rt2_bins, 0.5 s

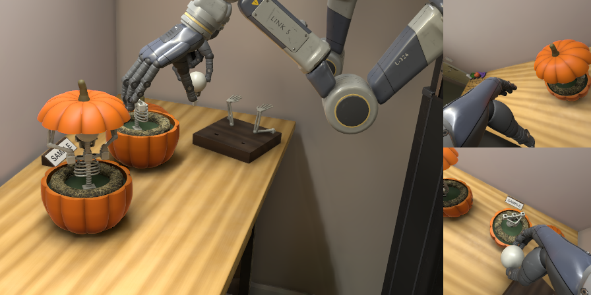R 398 -366 231, -6 36 -93, 81 -53 -25, 43, tips 15 17 124, 24 74 125, 7 75 125, -10 43 56, -22 42 51. L 591 24 340, 0 0 -100, -100 0 0, 96, tips 15 12 123, 21 -106 124, 4 -106 125, -13 -107 122, -28 -104 102. Base. Camera 856 1024 737, -33 -84 -43, -94 33 6

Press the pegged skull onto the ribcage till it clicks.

0 154 122 137 127 128 55 181 128 128 128 128 128 128 128 128 128 128 128 128 128 128 128 128 128 128 128 128 128 0 128 128 128 128 128 128 128 128 128 128 128 128 128 128 128 128 128 128
